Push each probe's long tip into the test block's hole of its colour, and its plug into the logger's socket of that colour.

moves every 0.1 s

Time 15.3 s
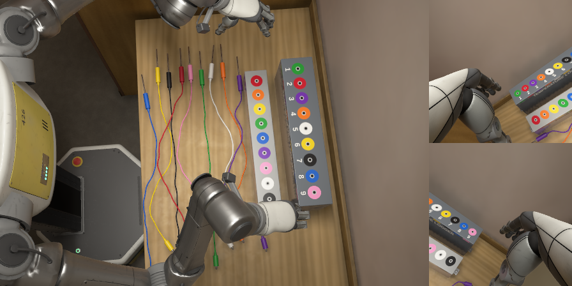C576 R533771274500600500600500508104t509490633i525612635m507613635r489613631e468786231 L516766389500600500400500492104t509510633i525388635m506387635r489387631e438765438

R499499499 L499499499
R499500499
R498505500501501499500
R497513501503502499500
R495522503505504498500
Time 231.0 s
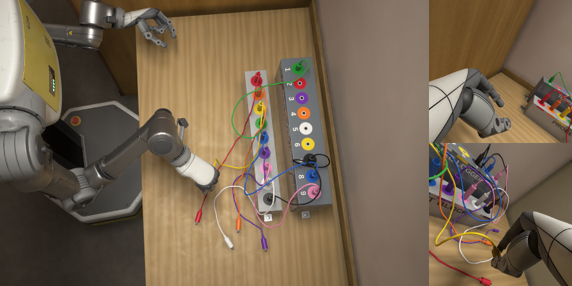C576 R493828303504597476587485452002t516537634i518562636m507549568r489547560e399825297 L462825415566551444436500423013t515470634i517429635m507453580r489456571e326814423

R526480528516504488500t499518494i503482493m500500499e524499510
R528480527516506489500t498518494e527498506
R529481526516507489500t499521492i503478491e530496503
R530482525516508489500t499525490i503474489m500500501e528496511
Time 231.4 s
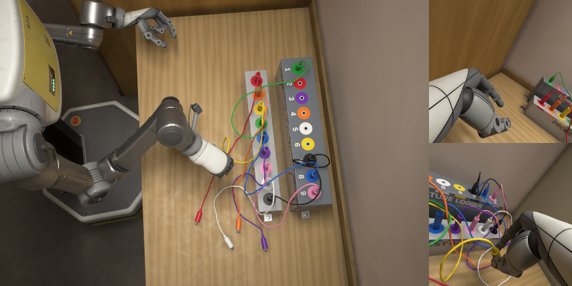C576 R506820315518598497579483441001t516537634i526561637m507549567r489547560e410824301 L462825415566551444436500423013t515470634i517429635m507453580r489456571e326813423

R530482524515510490500t500528488i500472487e529495511
R531483524514511490500t501531487i497471486e530494511
R533483522513512490500t502534484i503466482e532492506
R535485520513512490500t502536483i505464481e531491508
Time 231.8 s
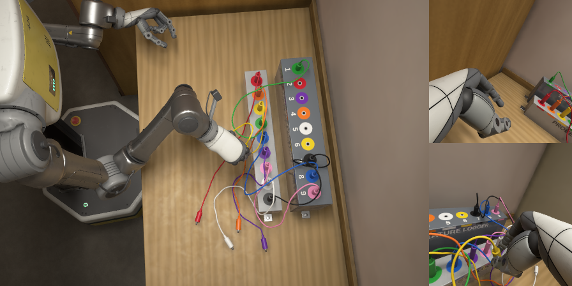C576 R520813325532594512566487427002t516538634i517562636m507549568r489547560e422822305 L462825415566551444436500423013t515470634i517429635m507453580r489456571e325814423

R537485518512513490500t502536483e530490512
R538487517511514490500t502535483e531488509
R539489514510514490500t501535483e532487507
R540490510510515490500t501535484e533485501
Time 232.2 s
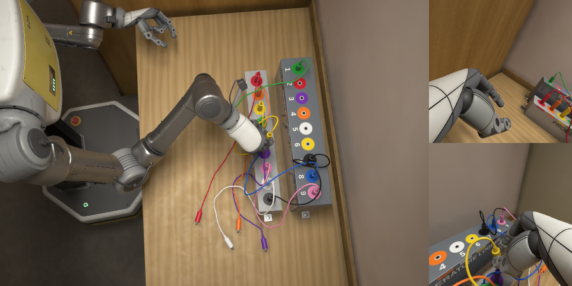C576 R535809331546587518551490415001t516538634i518562636m507549568r489547560e435817309 L462825415566551444436500423013t515470634i517429635m507453580r489456571e325813423

R541494507510515490500t501534484e534484497
R543498503509515489500t501534484e534482495
R542504498508515490500t501535484e531483492
R539510495507515490500t501535483e529482490
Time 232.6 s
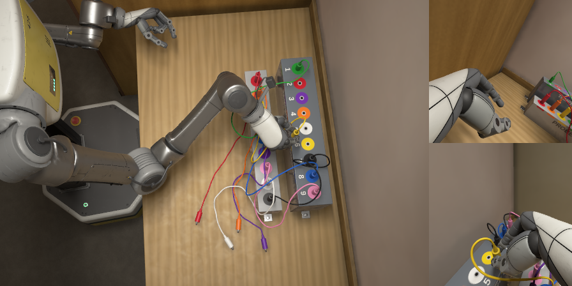C576 R556808333563576516528497404002t516538634i518562636m507549568r489547560e449810307 L462825415566551444436500423013t515470634i517429635m507453580r489456571e325813423

R532515492506513492500t501535484e525484488
R524517491504509494500t500535484e518487487
R514514493502505497500t500535484e512492490
R505506496t500535484
